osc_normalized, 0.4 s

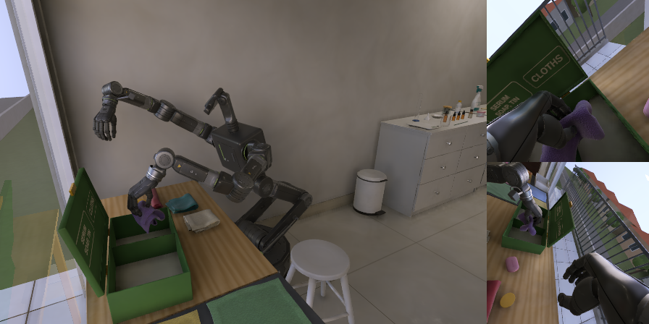R 695 -133 1073, 0 0 -100, 68 74 0, 28, tips 15 26 124, 21 68 126, 4 68 125, -13 69 122, -28 71 109. L 709 248 872, -1 0 -100, -97 24 1, 12, tips 17 -35 124, 22 -63 126, 4 -62 125, -13 -59 123, -27 -57 109. Base. Camera 978 1249 1419, -56 -75 -35, -80 60 -1

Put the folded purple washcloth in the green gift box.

[0.000, 0.000, 0.000, 0.000, 0.000, 0.000, 0.42, 0.000, 0.000, 0.000, 0.000, 0.000, 0.000, 0.000, 0.000, 0.000, 0.000, 0.000, 0.000, 0.000, 0.000, 0.000, 0.074, -0.046, -0.338, -0.004, 0.008, -0.023, 0.99, 0.000, 0.000, 0.000, 0.000, 0.000, 0.000, 0.000, 0.000, 0.000, 0.000, 0.000, 0.000, 0.000, 0.000, 0.000, 0.000, 0.000, 0.000]
